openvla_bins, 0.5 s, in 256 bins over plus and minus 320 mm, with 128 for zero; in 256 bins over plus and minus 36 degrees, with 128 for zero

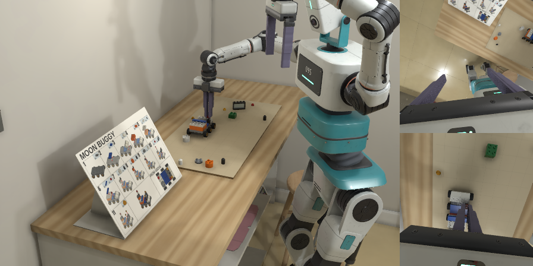R 38 -86 2169, 0 91 42, 92 16 -35, 8. L 229 -226 1424, 0 91 42, -19 -41 89, 128. Base. Camera 923, 0 -91 -42

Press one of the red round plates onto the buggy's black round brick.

128 130 129 128 128 128 12 128 128 128 128 128 128 255 128 128 128
